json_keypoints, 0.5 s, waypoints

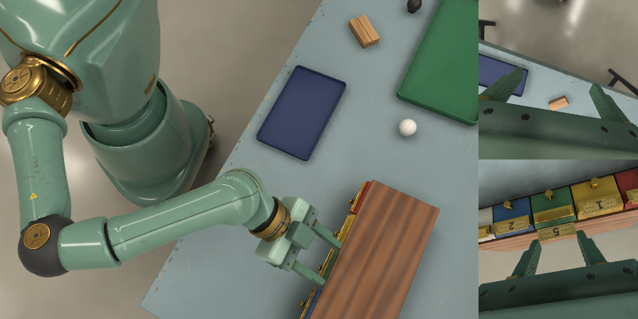R 729 -332 110, 76 -10 -64, 14 99 0, 59. L 456 204 207, 0 0 -100, 0 100 0, 110. Base. Camera 700 -479 844, -22 34 -91, 93 36 -9
{"right": {"points": [638.3, -319.8, 186.6, 724.1, -371.2, 109.4, 734.8, -292.8, 109.7]}, "left": {"points": [456.2, 204.0, 327.1, 455.9, 269.0, 207.1, 456.1, 139.0, 207.1]}, "base": [0.0, 0.0, 0.000]}

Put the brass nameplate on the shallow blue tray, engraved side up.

{"right": {"points": [614.9, -145.3, 207.1, 661.9, -189.4, 99.3, 672.1, -115.8, 99.2]}, "left": {"points": [455.8, 204.2, 327.2, 455.7, 269.2, 207.2, 455.9, 139.2, 207.3]}, "base": [-0.1, 0.0, 0.000]}
